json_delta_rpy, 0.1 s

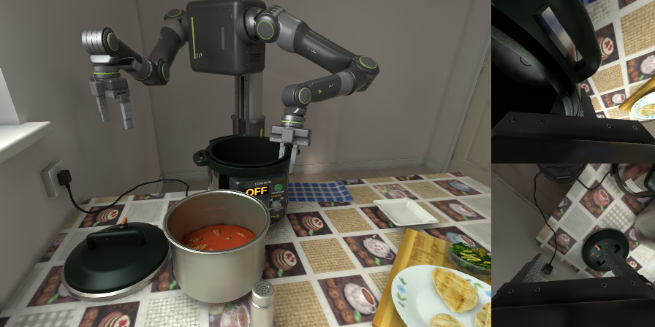R 604 58 1065, 0 0 -100, 0 100 0, 110. L 346 476 934, 31 8 -95, -24 97 1, 20. Camera 995 813 1281, -73 -54 -42, -60 80 0

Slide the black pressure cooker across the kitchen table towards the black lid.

{"right": {"position": {"x": 0.0, "y": 0.1, "z": 0.0}}, "left": {"position": {"x": 4.2, "y": -12.3, "z": 0.0}, "grip": 0.00}}
